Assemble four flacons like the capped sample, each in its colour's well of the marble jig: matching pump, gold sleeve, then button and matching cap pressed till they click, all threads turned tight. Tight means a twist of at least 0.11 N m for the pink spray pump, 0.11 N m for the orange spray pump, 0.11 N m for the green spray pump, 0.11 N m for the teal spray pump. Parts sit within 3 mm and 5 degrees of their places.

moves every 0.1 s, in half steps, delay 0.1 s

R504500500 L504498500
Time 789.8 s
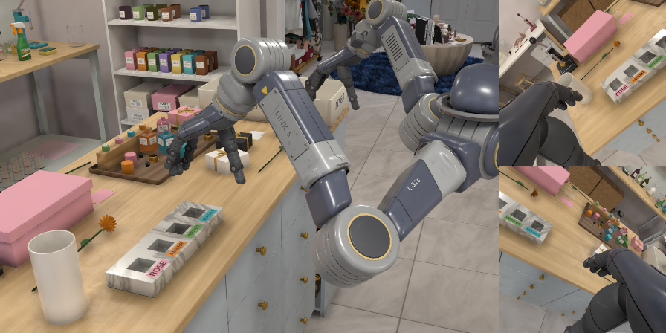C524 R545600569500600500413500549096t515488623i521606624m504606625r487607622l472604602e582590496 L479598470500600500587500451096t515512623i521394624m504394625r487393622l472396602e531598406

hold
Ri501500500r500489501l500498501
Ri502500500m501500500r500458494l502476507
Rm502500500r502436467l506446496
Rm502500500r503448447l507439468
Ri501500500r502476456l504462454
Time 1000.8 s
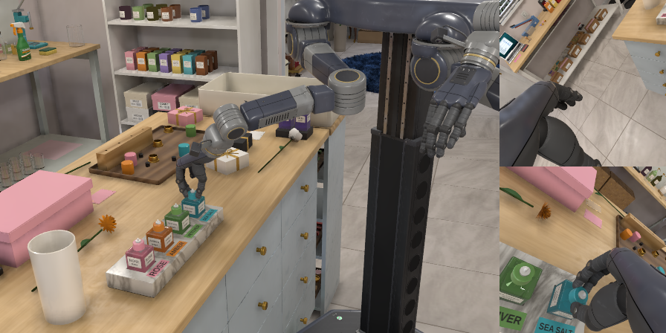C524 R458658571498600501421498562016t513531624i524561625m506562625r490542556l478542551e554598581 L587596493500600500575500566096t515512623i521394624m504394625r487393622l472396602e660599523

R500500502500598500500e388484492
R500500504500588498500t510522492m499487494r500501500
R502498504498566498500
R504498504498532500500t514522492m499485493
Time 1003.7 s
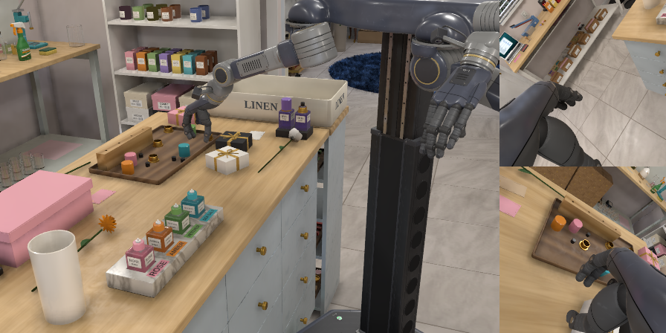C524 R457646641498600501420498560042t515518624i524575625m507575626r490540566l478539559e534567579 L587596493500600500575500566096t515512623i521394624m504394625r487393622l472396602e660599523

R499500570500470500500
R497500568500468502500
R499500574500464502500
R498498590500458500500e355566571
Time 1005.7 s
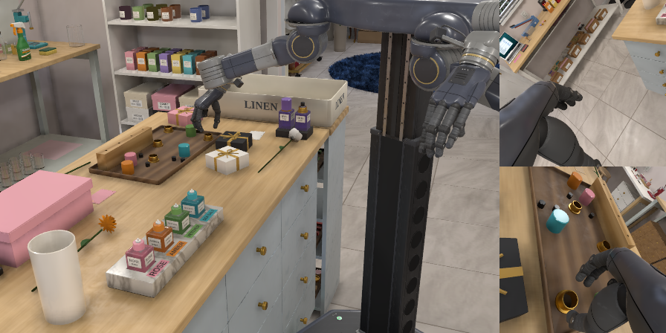C524 R456670727498600499412498453042t515518624i524575625m507575626r490540566l479539560e470606671 L587596493500600500575500566096t515512623i521394624m504394625r487393622l472396602e660599523

hold
R500518502
R500534502
R502536502
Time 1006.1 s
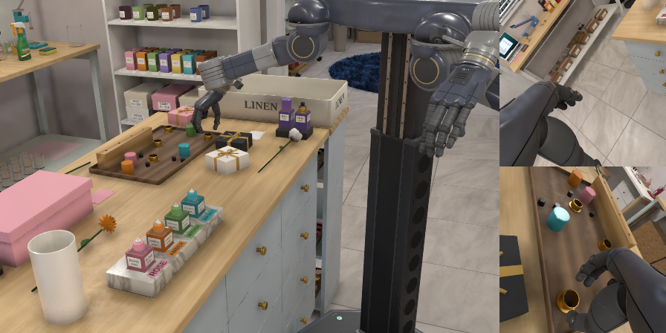C524 R456672727498600499412498453042t515518624i524575625m507575626r490540566l479539560e470607671 L587596493500600500575500566096t515512623i521394624m504394625r487393622l472396602e660599523

R502530502
R502518502
hold
hold
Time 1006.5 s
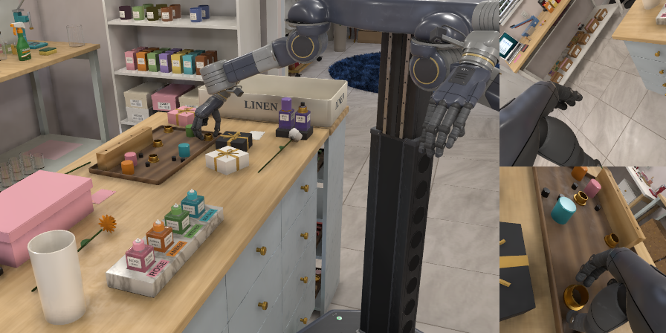C524 R456678728498600499412498453042t515518624i524575625m507575626r490540566l479539560e472610672 L587596493500600500575500566096t515512623i521394624m504394625r487393622l472396602e660599523

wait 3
R504498500
Re498492502
R502498500
hold
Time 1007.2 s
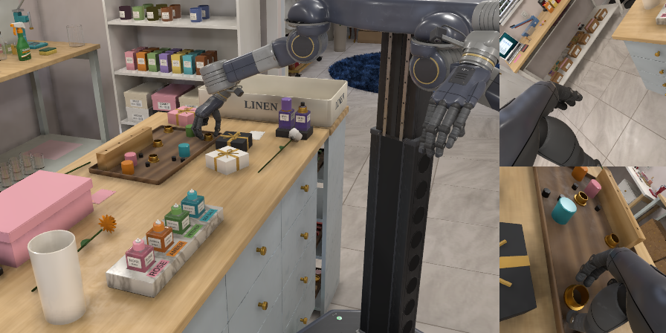C524 R456678727498600499412498453042t515518624i524575625m507575626r490540566l479539560e472609672 L587596493500600500575500566096t515512623i521394624m504394625r487393622l472396602e660599523

hold
Rt500505500i500496500m500494499
hold
Ri500496500m500494499
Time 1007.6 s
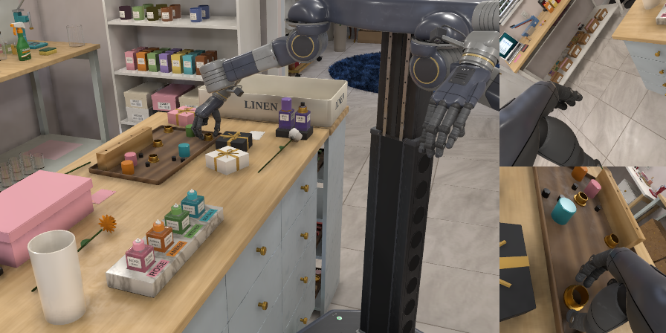C524 R456678727498600499412498453037t515520624i524573625m507573625r490540566l479539560e471609672 L587596493500600500575500566096t515512623i521394624m504394625r487393622l472396602e660599523

Rt500504500i500496500m500495500
Ri500496500m500496500
Rt500503500i500496500m500496500
Rt500504500i500496500m500495500
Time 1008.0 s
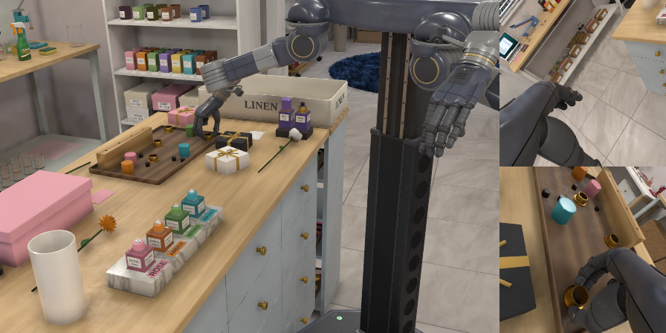C524 R456677727498600499412498453027t515525624i524567625m507566625r490540566l479539560e471609672 L587596493500600500575500566096t515512623i521394624m504394625r487393622l472396602e660599523

Rt500499500i500496500m499500500
Ri500496500
Rt500504499i499500500m500498499
Rt501511498i499498499m500495499r500500498l500501498
Rr500500497l501500497
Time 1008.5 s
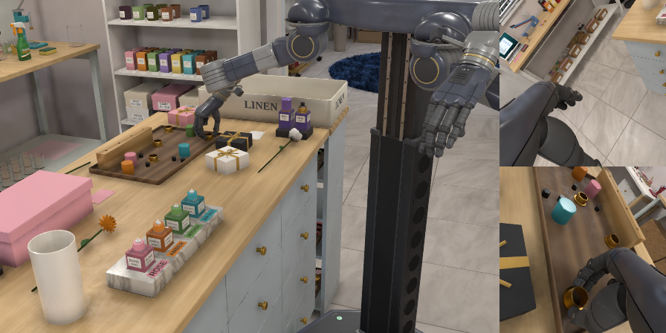C524 R456677727498600499412498453026t515524624i524565625m506566625r490540566l479539560e471609672 L587596493500600500575500566096t515512623i521394624m504394625r487393622l472396602e660599523

R502482500t501508499l501501497
R502450498t501508498i500496499r500500497l501501497
R502420490t501509498m500494498r500500497
R503398474l500500498e479456474
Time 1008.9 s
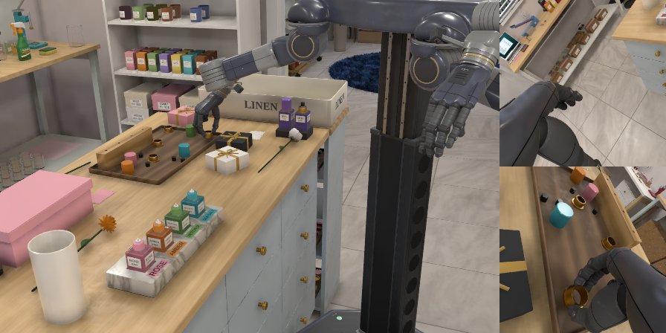C524 R456673727498600499412498453024t515526624i524566625m506565625r490540563l479540556e471607671 L587596493500600500575500566096t515512623i521394624m504394625r487393622l472396602e660599523

R503394452500498500500t501510498i499495499r500500497l500500498e473440451
R501404426t501511497l500500498e471416431
R502426404498498500500t501513497i499494498m500493497r500501497l500501498e478396420
R502450388498496500500t501514497l500501498e490384404 Le500502500
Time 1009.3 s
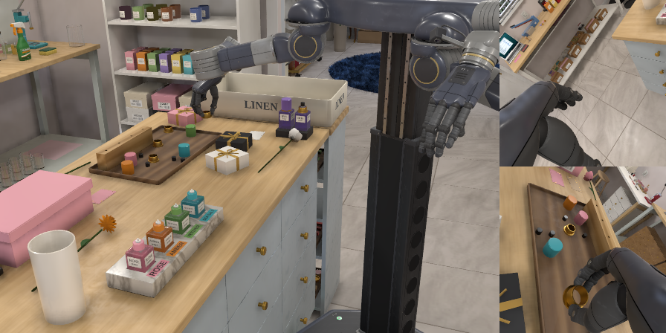C524 R456651717497600500412498452023t515526624i524565625m506565625r490540559l479540553e465594660 L587596493500600500575500566096t515512623i521394624m504394625r487393622l472396602e660599523

R502470378498496498500r500501498e506392394
R502486374498496498500l500501499e520426386
R504496374500494498500r499501499e532462379
R502500374500494498500e544478375
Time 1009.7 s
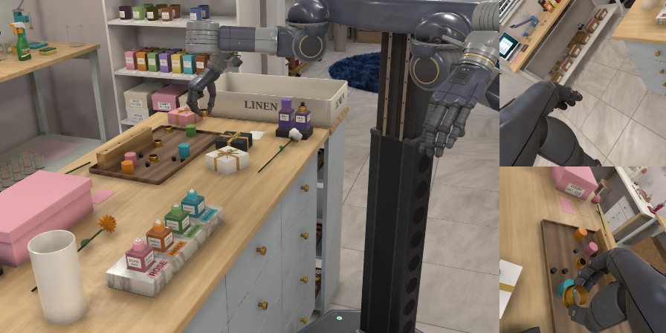C524 R457643687498600499413498450023t515527624i524565625m507564625r490541557l478542551e468571630 L587596493500600500575500566096t515512623i521394624m504394625r487393622l472396602e660599523

R500500374498496500500e558478375
R502500376498496500500r500501499e572480381
R502500376498494500500e588490382
R500498376498494500500e604488388
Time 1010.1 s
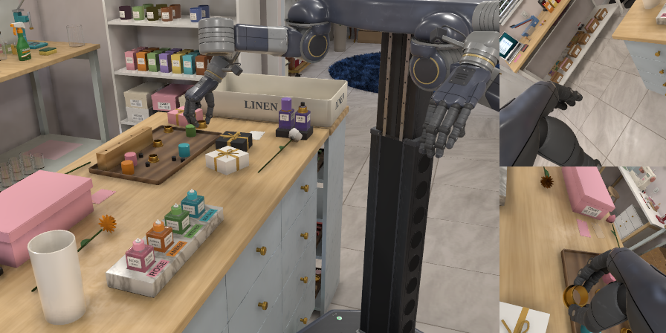C524 R457643658498600499415498447023t515527624i524565625m507564625r490542556l478542551e484567604 L587596493500600500575500566096t515512623i521394624m504394625r487393622l472396602e660599523

R502500376500494500500e618478404
R502500374500494500500e628472420
R500498374e629476441
R500498376498496500500e625478454
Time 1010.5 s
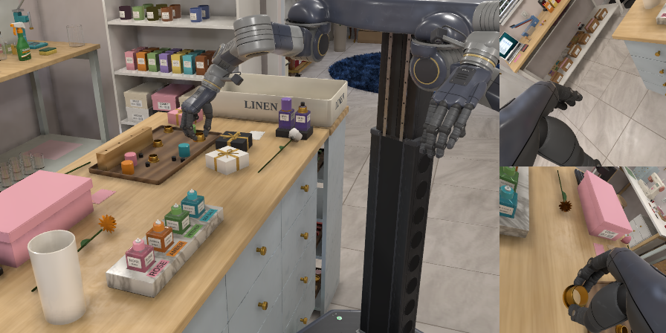C524 R457643634498600499417498444023t515527624i524565625m507564625r490542556l478542551e504563589 L587596493500600500575500566096t515512623i521394624m504394625r487393622l472396602e660599523

R500500376498494502500e619490466
R500500376500494502500e617518472
R500500376500496500500e608540478
R500498376500496500500e596546486
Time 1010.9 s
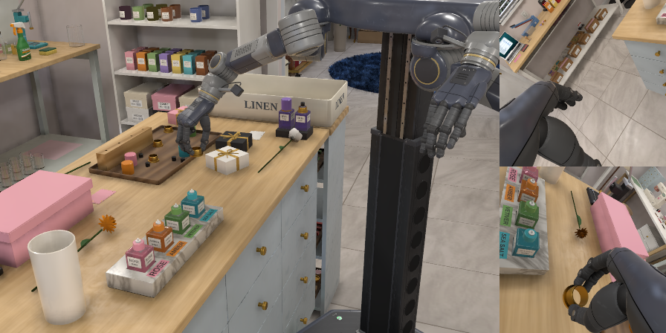C524 R458643605498600499419498441023t515527624i524565625m507564625r490542556l478542551e531562581 L587596493500600500575500566096t515512623i521394624m504394625r487393622l472396602e660599523

R500502380e576544493
R500508386498498500500e550526499
R502520414e526516501
R501536458e506524498
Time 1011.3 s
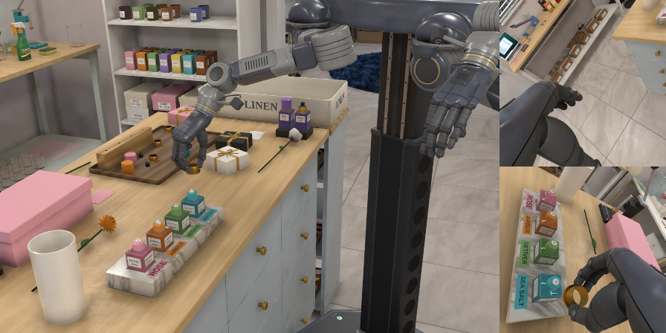C524 R458644578498600499421498439023t515527624i524565625m507564625r490542556l478542551e548570579 L587596492500600500575500566096t515512623i521394624m504394625r487393622l472396602e660599523

R500536490e496524498
hold
R500502504
hold
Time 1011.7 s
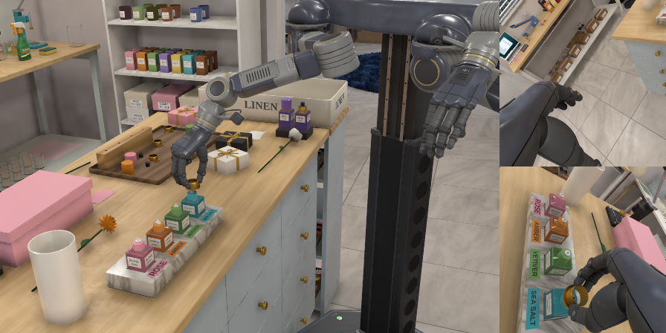C524 R458650572498600499421498439023t515527624i524565625m507564625r490542556l478542551e549574579 L587596493500600500575500566096t515512623i521394624m504394625r487393622l472396602e660599523

hold
hold
R500500504
R498500506
hold
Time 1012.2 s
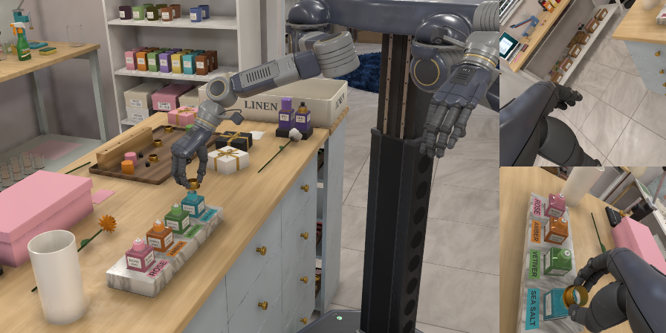C524 R458650572498600499421498439023t515527624i524565625m507564625r490542556l478542551e548574579 L587596493500600500575500566096t515512623i521394624m504394625r487393622l472396602e660599523

hold
hold
R500508502504500502500
R498518500508500502500
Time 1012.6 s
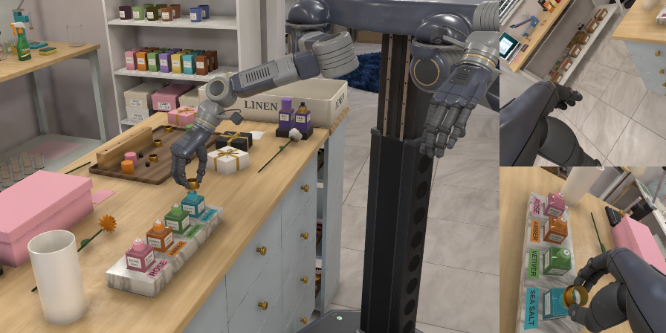C524 R458650572498600499421498439023t515527624i524565625m507564625r490542556l478542551e548574579 L587596493500600500575500566096t515512623i521394624m504394625r487393622l472396602e660599523

R498516500
R498510502i499495499m499492497
R500508504
R500508504
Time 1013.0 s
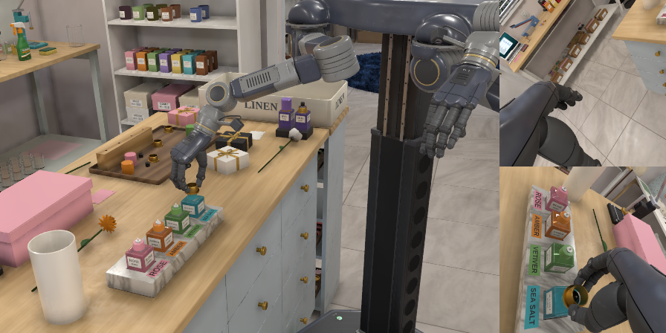C524 R457654572497600502421499439023t515527624i524565625m507564625r490542556l478542551e549577579 L587596492500600500575500566096t515512623i521394624m504394625r487393622l472396602e660599523

hold
hold
hold
R500508502
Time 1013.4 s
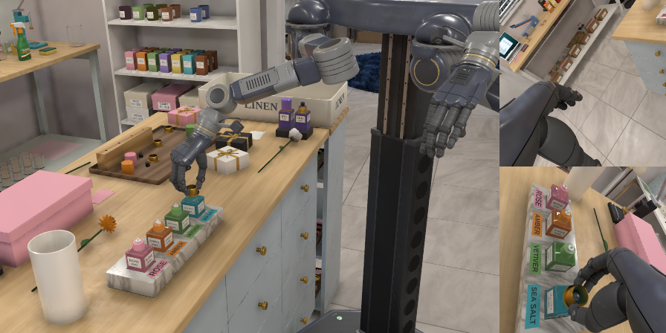C524 R457655572497600502421499439023t515527624i524565625m506564625r490542556l478542551e548578579 L587596493500600500575500566096t515512623i521394624m504394625r487393622l472396602e660599523

R500518502
R500518504
R500512504
hold
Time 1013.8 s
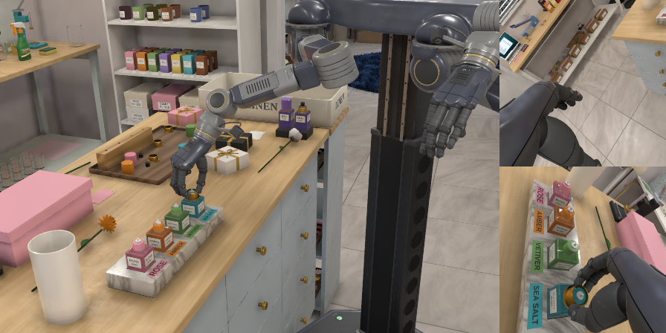C524 R457658572497600502421499439023t515527624i524565625m506564625r490542556l478542551e548580578 L587596493500600500575500566096t515512623i521394624m504394625r487393622l472396602e660599523

R502502504
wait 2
R500500502t500510497i500496499m500494498
R500498502t500503499i500499499m500498499
R500496502t500499500i500501500m500501500
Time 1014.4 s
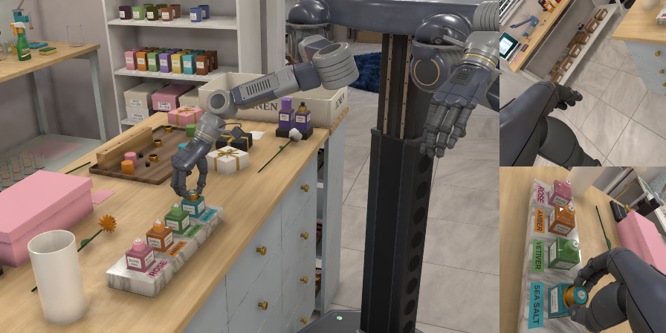C524 R457658572497600502421499439023t515527624i524565625m506564625r490542556l478542551e548581578 L587596493500600500575500566096t515512623i521394624m504394625r487393622l472396602e660599523

R500488504t500498500i500503500m500502500e498486500
R500462504t500497500i500504500m500503500e498466502
R498438512t500496500i500504500m500504500e500452504
R491442552502502500500t500494500i500506500m500508500r500500503l501498502
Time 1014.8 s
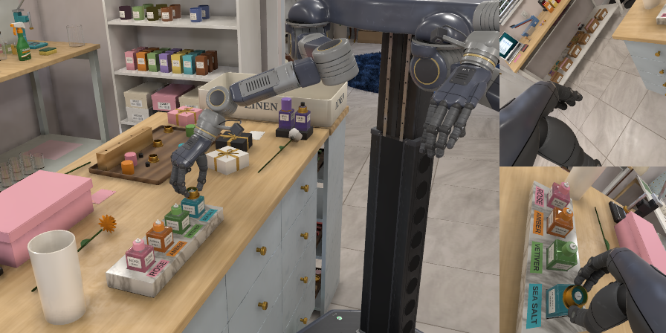C524 R457654572497600502421499439028t515524624i524568625m506566625r490542556l478542551e548577579 L587596492500600500575500566096t515512623i521394624m504394625r487393622l472396602e660599523

R480460598502508500500r500499504l500499503
R474482622502512502500t500497500i500504500r500498507l501498506e450500497
R471496629502512502500r500500504l500499505e434506497
R471500633504514502500r500500504l500500503e426516499
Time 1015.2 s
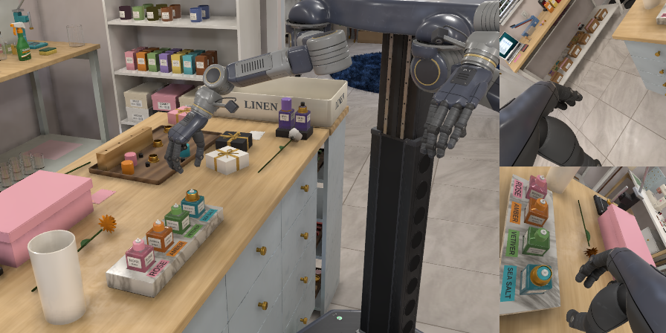C524 R453645589496600504418499443040t515519624i524574625m506574625r490541560l478540554e542573579 L587596493500600500575500566096t515512623i521394624m504394625r487393622l472396602e660599523

R471500633506516504500r500500502l500500502e418522506
R473500632506518504500r500500502e416522510
R473500632504520502500r500500502e406520518
R473500632504520502500r500499501l500500501e401518526
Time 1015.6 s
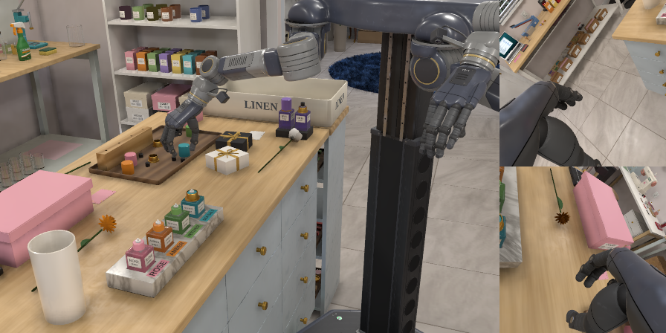C524 R447645618495600508412499453041t515518624i524575625m506574625r490541564l478540558e524577579 L587596493500600500575500566096t515512623i521394624m504394625r487393622l472396602e660599523

R473500632506520502500r500499501e401524538
R471500631508520502500e403524546
R471500631508520504500e407518554
R471500629506522504500e411518564
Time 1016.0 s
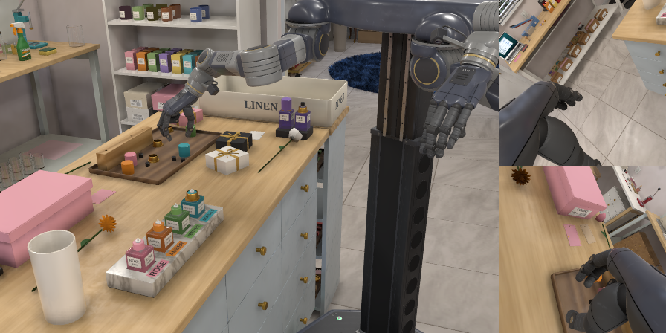C524 R440645647495599513405499467041t515518624i524575625m506574625r490540566l478540559e502581588 L587596493500600500575500566096t515512623i521394624m504394625r487393622l472396602e660599523

R473500630506522502500e417516570
R473500632508522502500e424518577
R473500632508520502500e432516579
R471500629506520502500e438510585
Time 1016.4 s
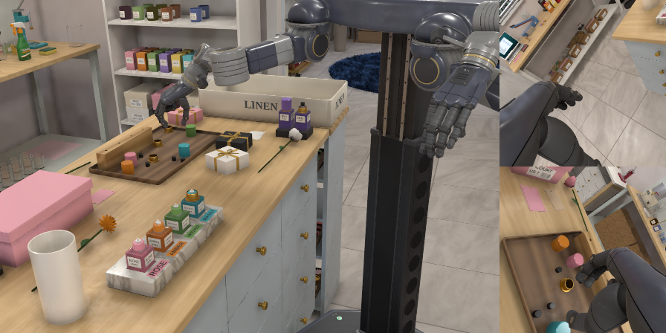C524 R434646676495598519401499483041t515518624i524575625m506574625r490540566l478540559e482585603 L587596493500600500575500566096t515512623i521394624m504394625r487393622l472396602e660600523

R471500631506520502500e446512587
R473500632508520500500e454512593
R473500630508518500500e462508595
R471502629506518502500e470512597
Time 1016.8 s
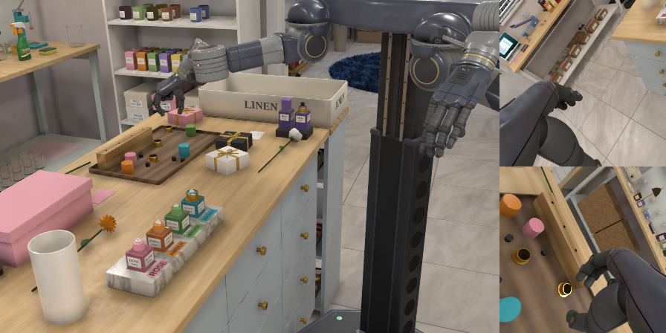C524 R428646705499597524400499498041t515518624i524575625m506574625r490540566l478540559e470587624 L587596493500600500575500566096t515512623i521394624m504394625r487393622l472396602e660599523

R471508629506516502500e478514602
R474522626506514502500e486518606
R474540620506512502500e496526606
R478564598504510502500
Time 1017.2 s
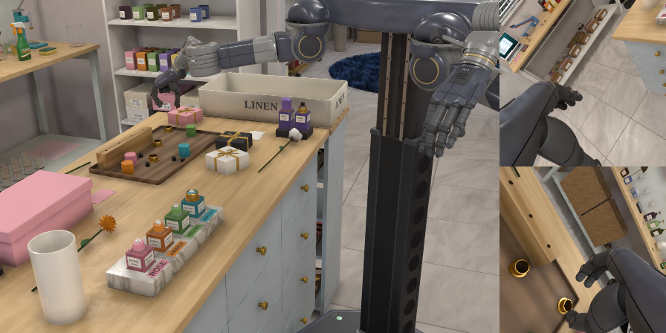C524 R421648734502596527401499511041t515518624i524575625m506574625r490540566l478540559e464590647 L587596493500600500575500566096t515512623i521394624m504394625r487393622l472396602e660600523

R485584572504506502500
R491582542502504502500
R496566516e511530526
R498536502
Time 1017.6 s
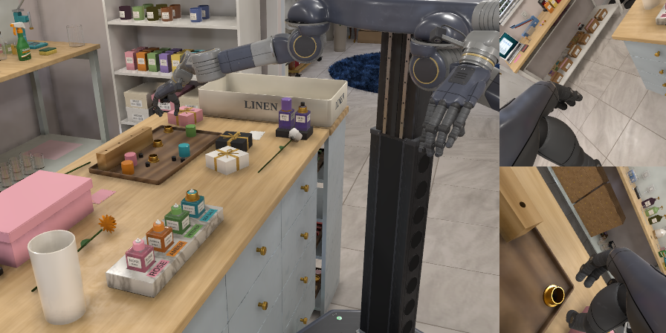C524 R418665751503596529401498516041t515518624i524575625m506574625r490540566l478540559e467600665 L587596493500600500575500566096t515512623i521394624m504394625r487393622l472396602e660599523

hold
hold
hold
hold
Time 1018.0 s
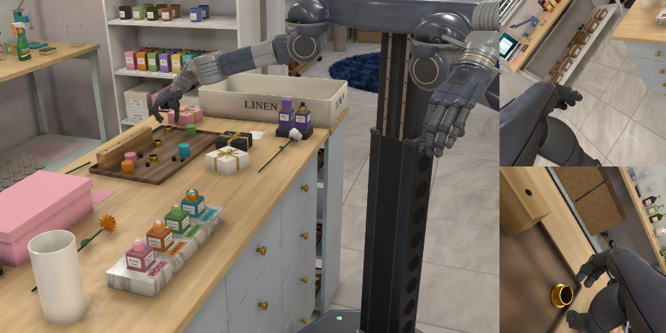C524 R417669752503596529401498516041t515518624i524575625m506574625r490540566l478540559e467601666 L587596493500600500575500566096t515512623i521394624m504394625r487393622l472396602e660599523

hold
R502498498
hold
hold
hold
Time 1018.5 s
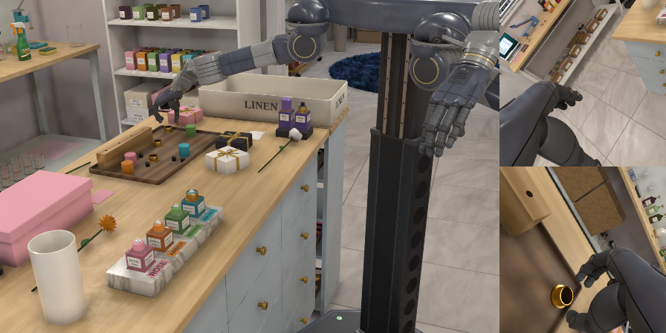C524 R417669751502596529401498516041t515518624i524575625m506574625r490540566l478540559e467601666 L587596493500600500575500566096t515512623i521394624m504394625r487393622l472396602e660599523

R502516502
R502534502
R504538502
R502530502
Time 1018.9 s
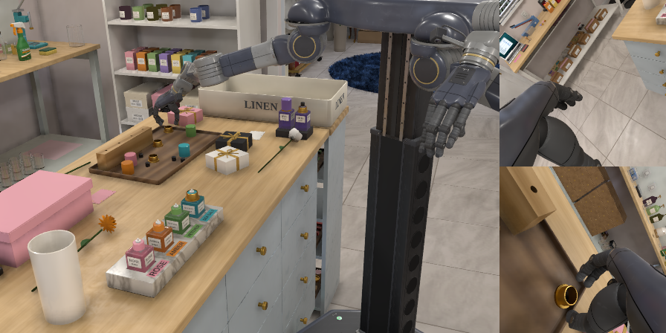C524 R417673751502596529401498516041t515518624i524575625m506574625r490540566l478540559e468603667 L587596493500600500575500566096t515512623i521394624m504394625r487393622l472396602e660599523

R502516500
hold
hold
hold
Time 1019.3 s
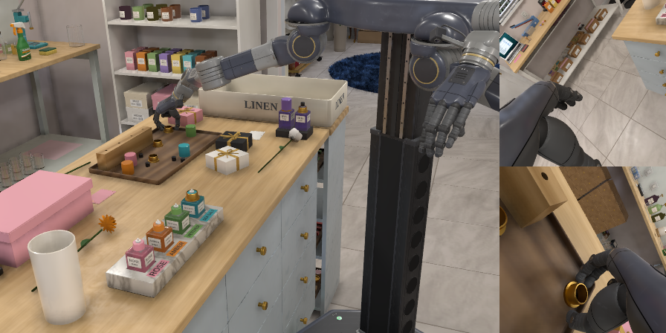C524 R417677751502596529401498516041t515518624i524575625m506574625r490540566l478540559e469606668 L587596493500600500575500566096t515512623i521394624m504394625r487393622l472396602e660599523

Rt500505500i500496500m500495500
hold
Rt500505500i500496500m500495500
Rt500504500i500496500m500495500
Rt500504500i500496500m500495500
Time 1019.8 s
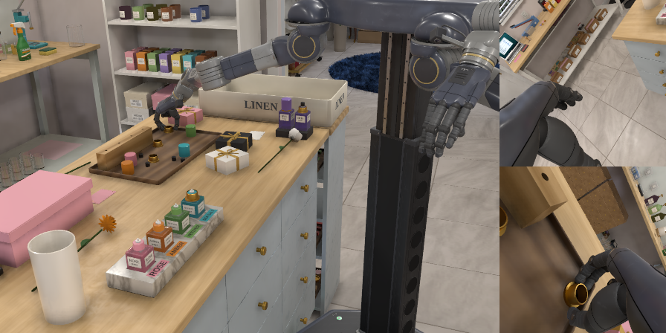C524 R417677751502596529401498516032t515523624i524571625m506569625r490540566l478540559e469606667 L587596493500600500575500566096t515512623i521394624m504394625r487393622l472396602e660599523

Rt500504500i500496500m500495500
Rt500504500i500496500m500495500
Rt500499500i500496501m501500500
Rt500501499i500501500m500499499
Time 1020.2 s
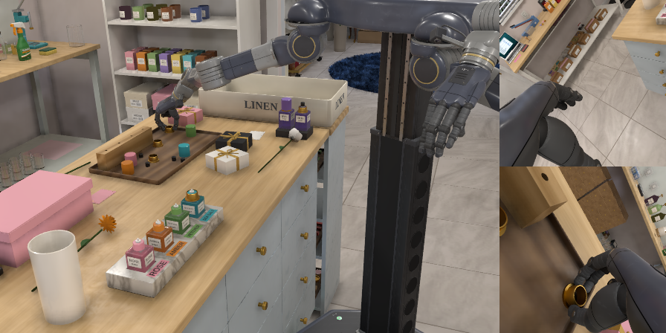C524 R417677751502596529401498516025t515526625i524567625m506565626r490540566l478540559e469606667 L587596493500600500575500566096t515512623i521394624m504394625r487393622l472396602e660599523

Rt500508498i499499499m500497498
Rt501514497i499497499m500494498r500500497l501500498
Rt501514497i499495499m500494498
R502480500i499494499m500493498r500500497l501501497
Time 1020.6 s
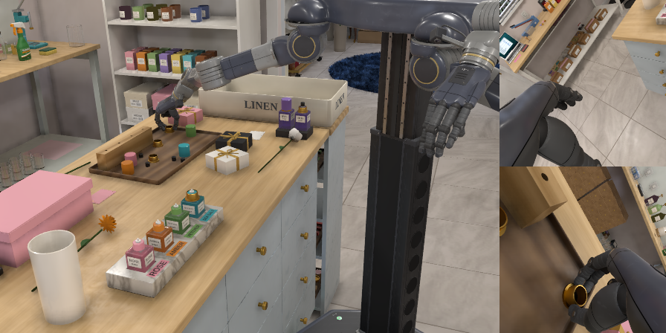C524 R417677751502596529401498516024t515527624i524567625m506565625r490540565l478540559e469606667 L587596493500600500575500566096t515512623i521394624m504394625r487393622l472396602e660599523

R502448496r500500497e488472486
R502416486502498500500i499494498r500500497l500500498e481454472
R505392468500496500500r500500497l500500498e479444456
R505390444500494500500t501513496m499492497r500500497l500500498e483450432
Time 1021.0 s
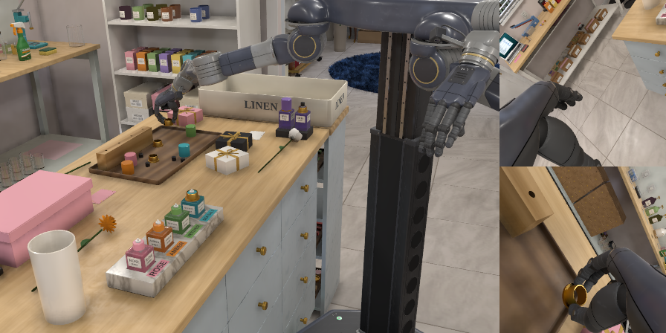C524 R417667750502595530401497515023t515527624i524566625m507565625r490540561l479540556e467600664 L587596493500600500575500566096t515512623i521394624m504394625r487393622l472396602e660599523

R508404416500490498500t501514496l500501498e490456412
R510428394500486498500r500501497l500501498e498462400
R510452380498484500500l500501498e508474394
R510476372498482500500e518484392
